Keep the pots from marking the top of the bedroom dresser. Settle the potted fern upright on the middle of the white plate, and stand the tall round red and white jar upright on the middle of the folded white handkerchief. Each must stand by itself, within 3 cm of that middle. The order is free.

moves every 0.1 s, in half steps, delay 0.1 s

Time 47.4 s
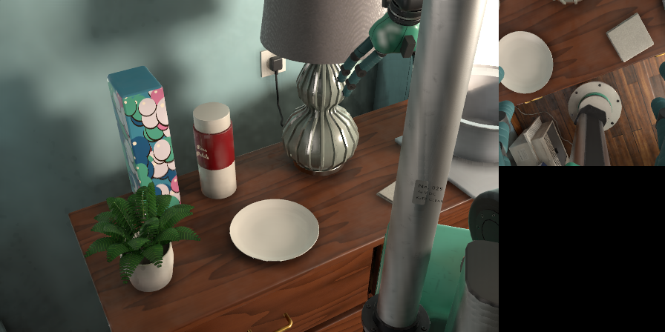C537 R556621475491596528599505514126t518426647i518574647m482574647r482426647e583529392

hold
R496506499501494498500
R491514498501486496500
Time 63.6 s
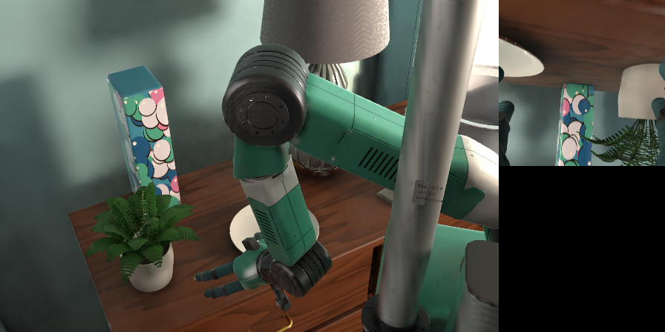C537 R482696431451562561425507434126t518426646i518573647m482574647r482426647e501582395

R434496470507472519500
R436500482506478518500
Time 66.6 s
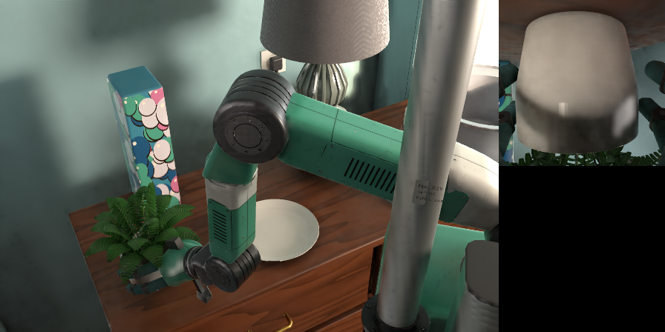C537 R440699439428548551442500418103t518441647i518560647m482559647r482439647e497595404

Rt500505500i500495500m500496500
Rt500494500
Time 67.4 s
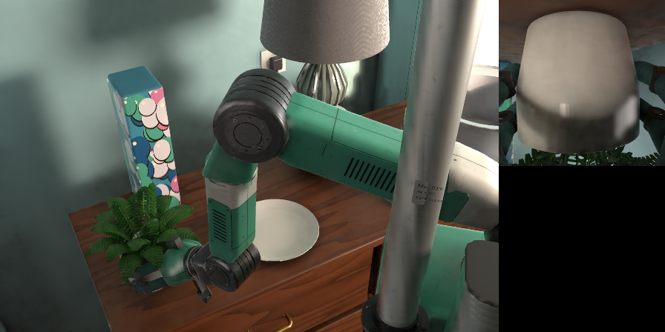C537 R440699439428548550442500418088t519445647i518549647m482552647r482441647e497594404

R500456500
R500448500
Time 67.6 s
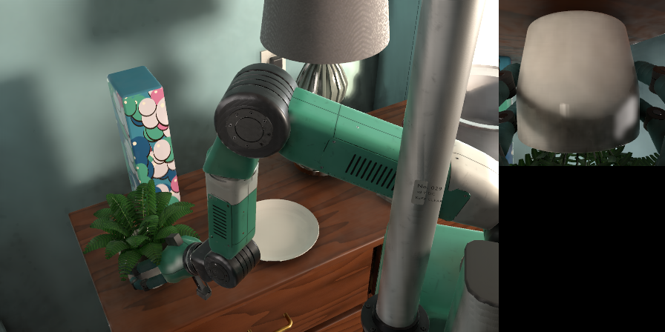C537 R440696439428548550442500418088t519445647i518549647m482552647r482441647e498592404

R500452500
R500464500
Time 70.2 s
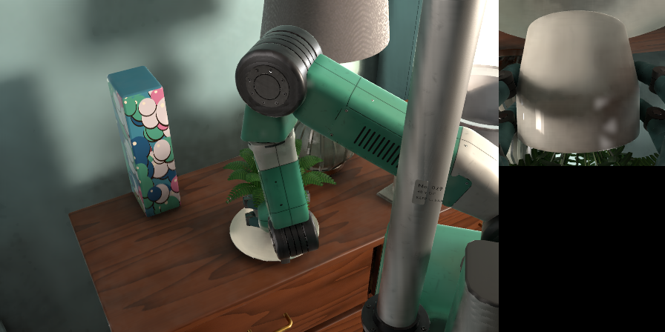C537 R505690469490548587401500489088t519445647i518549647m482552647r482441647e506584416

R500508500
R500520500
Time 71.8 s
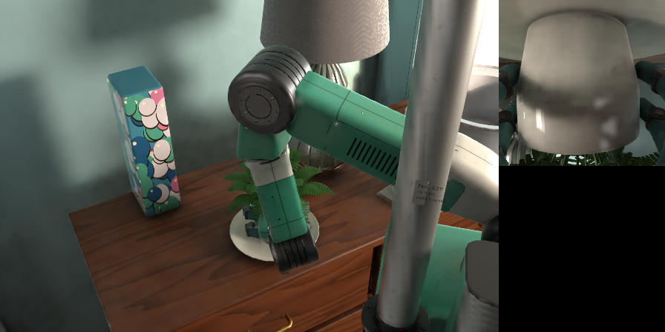C537 R504698469490548587401500489095t519441647i518553647m482556647r482437647e503592418

Rt500496499i500509499m500507499r500496499
Rr500503499
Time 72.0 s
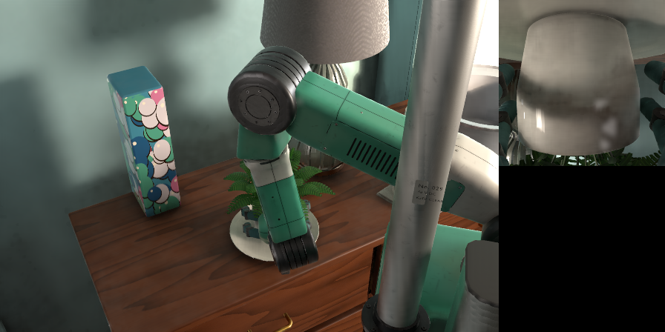C537 R504698469490548587401500489112t519435647i518563647m482562647r482430647e503592418

R501498496t500491500i500510500m500511500r500496500
R502496488
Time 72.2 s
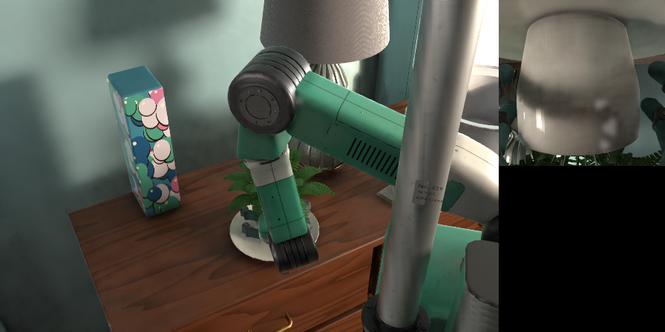C537 R504698469490548587401500489113t519435646i518564646m482564646r482433647e503592418

R504494474497500500500
R504490459494502498500i500502500
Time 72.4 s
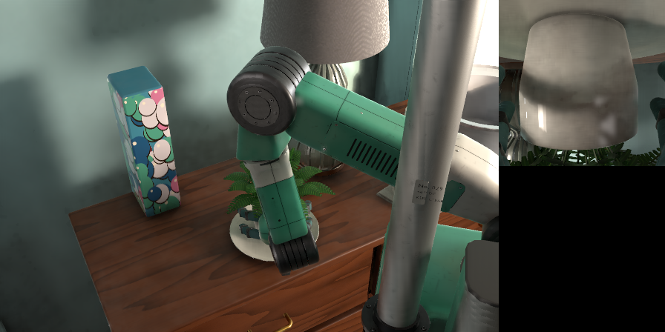C537 R505697467490548587401500489126t519426647i518573646m482574647r482426647e503592417

R507486440493502499500
R507482424490500499500
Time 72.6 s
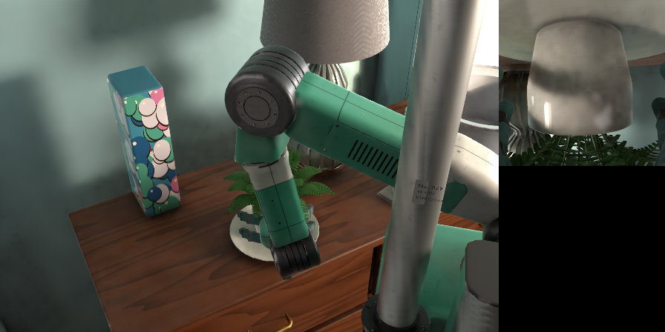C537 R505696463491551586401500490126t519426647i518574646m482574647r482426647e502590413

R510480411488500498500
R511476401488500498500
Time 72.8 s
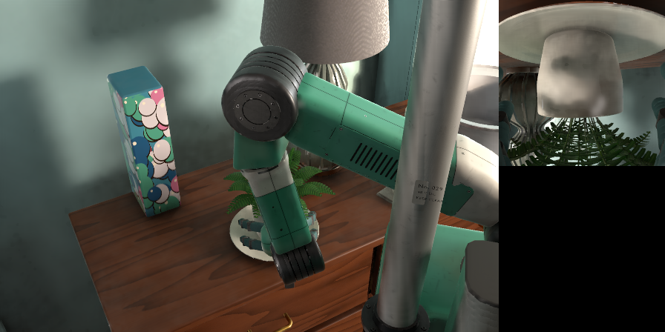C537 R506694454491554584401500489126t519426647i518574646m482574647r482426647e501587406

R511476401488500498500
R510480411488500498500
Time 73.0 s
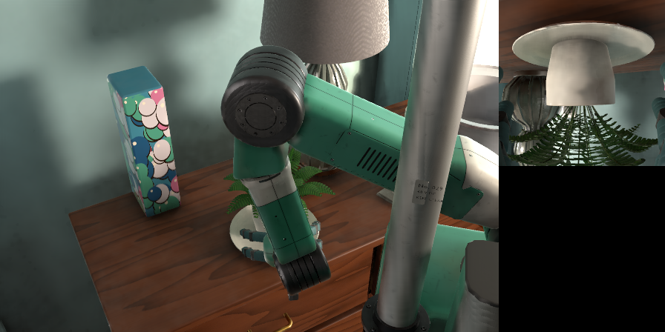C537 R507692443491557582401500489126t519426647i518574646m482574647r482426647e501583396

R507484430488502498500
R505490451
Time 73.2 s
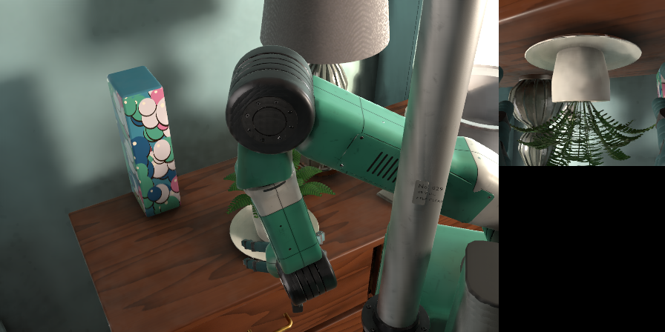C537 R508690434491560579401500489126t519426647i518574646m482574647r482426647e502578387

R502494473496500499500
hold
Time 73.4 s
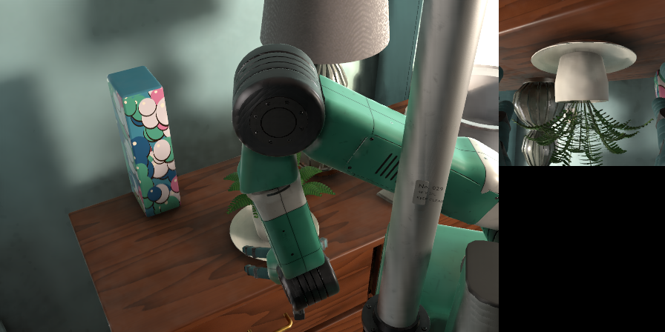C537 R509689430492562578401500490126t519426647i518574646m482574647r482426647e503575382

hold
hold
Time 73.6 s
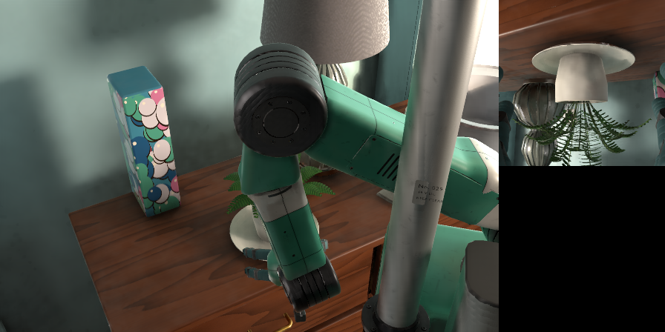C537 R509689429492562578401500489126t519426647i518574646m482574647r482426647e504575380

R500500500
hold
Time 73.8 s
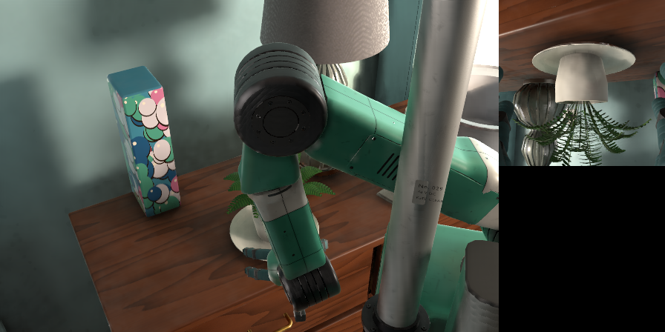C537 R509689429492563578401500489126t519426647i518574646m482574647r482426647e504575380

hold
hold
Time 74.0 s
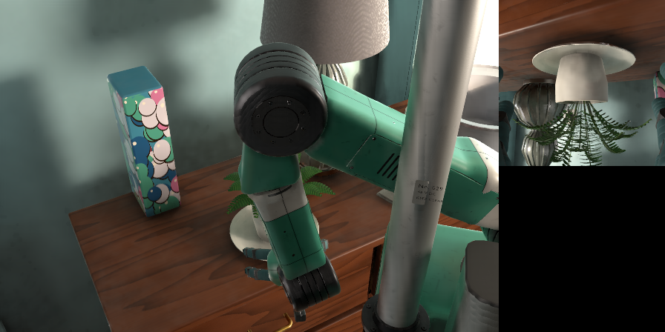C537 R509689429492563578401500490126t519426647i518574646m482574647r482426647e504575380

hold
hold
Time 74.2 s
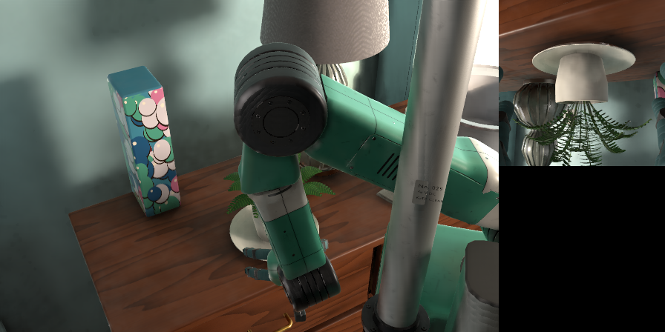C537 R509689429492563578401500489126t519426647i518574646m482574647r482426647e504575380

hold
hold
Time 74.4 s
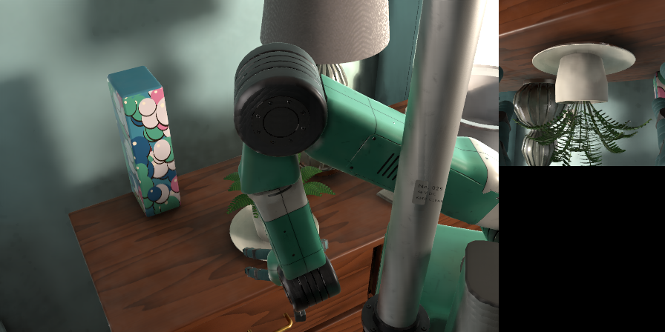C537 R509689429492563578401500489126t519426647i518574646m482574647r482426647e504575380

done
